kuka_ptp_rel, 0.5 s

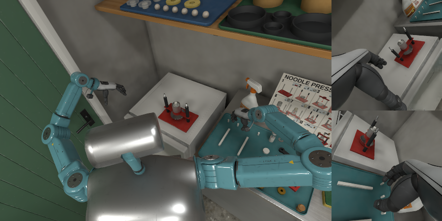R joints 48 116 -54 123 111 -35 -15, 357 -442 151, 1 2 -100, 94 35 2, 48, tips 15 15 125, 24 78 126, 7 79 125. L joints 93 42 -60 81 97 -83 -20, 552 198 271, 0 -1 -100, -50 86 0, 96, tips 15 12 123, 21 -106 124, 4 -106 125. Torso joints 343. Base. Camera -199 -162 986, 65 8 -76, -5 -99 -15

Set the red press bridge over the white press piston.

R: PTP_REL {A1 17.23, A2 7.64, A3 -19.93, A4 -13.10, A5 19.18, A6 -13.26, A7 -36.90}
R: GRIP(47.5)
L: PTP_REL {A1 -0.01, A2 -0.01, A3 0.00, A4 -0.07, A5 0.01, A6 0.00, A7 -0.06}
